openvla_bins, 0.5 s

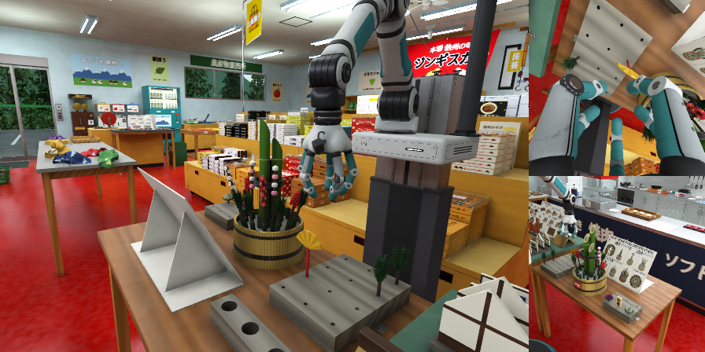R 141 30 668, 3 96 28, -25 -26 93, 54, tips 0 -35 147, 33 -10 147, 21 29 146, -20 28 146, -33 -11 147. Base. Camera 1190, 2 -98 -22

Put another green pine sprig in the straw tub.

199 173 99 119 116 132 87 128 128 128 128 128 128 128 128 128 128 128 128 128 128 128 128 128 128
